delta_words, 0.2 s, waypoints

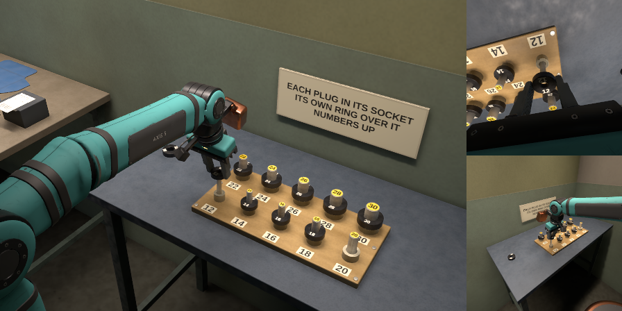R -36 735 974, 14 97 22, -83 0 56, 40. Camera 830, 0 58 82, 100 0 0

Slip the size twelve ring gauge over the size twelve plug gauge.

R down 10 near 1 cw 1 close 5
